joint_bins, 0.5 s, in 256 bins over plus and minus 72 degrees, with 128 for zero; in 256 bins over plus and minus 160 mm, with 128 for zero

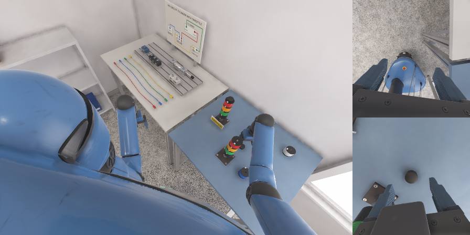R joints -10 27 65 0 -92 -20, 589 -130 64, 0 0 -100, 50 -87 0, 74. L joints 38 -2 117 0 -113 -170, 342 422 132, 3 1 -100, 74 -67 1, 94. Torso joints 804. Base. Camera 91 35 866, 47 27 -84, 49 -87 0

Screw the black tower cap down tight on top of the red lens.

128 129 118 128 137 128 151 128 128 128 128 128 128 255 128 128 128 128
